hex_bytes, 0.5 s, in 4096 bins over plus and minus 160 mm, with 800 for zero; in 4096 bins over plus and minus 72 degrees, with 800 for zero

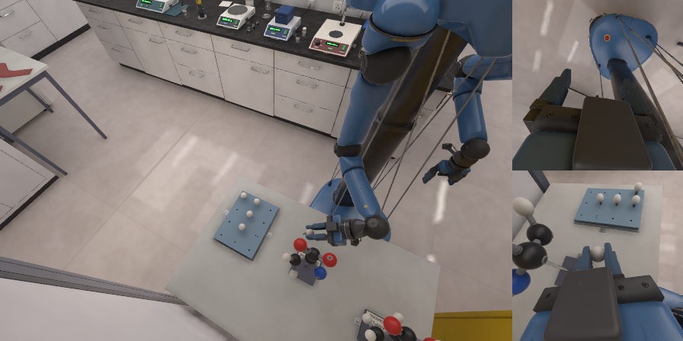R 145 864 268, -84 54 11, 12 -1 99, 26. L 737 939 510, 0 100 0, -99 0 12, 94. Base. Camera 1002, -5 84 53, 100 6 0

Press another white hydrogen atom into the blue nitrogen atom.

73637C3808DFAE0729FFF800800800800800800000800800800
